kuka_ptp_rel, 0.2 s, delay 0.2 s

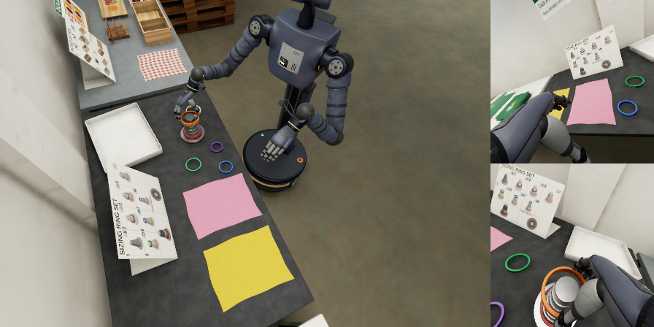R joints 16 28 -4 110 23 -81 44, 567 -288 148, 15 31 -94, 91 -41 1, 91, tips 15 -10 124, 21 97 125, 4 95 125, -12 90 121, -27 89 109. L joints 22 27 -10 130 27 -95 31, 509 200 243, 17 -17 -97, -98 0 -17, 96, tips 15 12 123, 21 -106 124, 4 -106 125, -13 -107 122, -28 -104 102. Torso joints 753. Base. Camera 1117 493 1159, -44 -31 -85, -64 77 5

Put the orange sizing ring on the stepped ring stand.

R: PTP_REL {A1 -1.75, A2 -0.76, A3 -0.40, A4 -2.60, A5 -0.93, A6 4.17, A7 -0.67}
R: GRIP(75.9)
L: PTP_REL {A1 0.01, A2 -0.01, A3 -0.04, A4 0.05, A5 -0.04, A6 -0.04, A7 0.03}
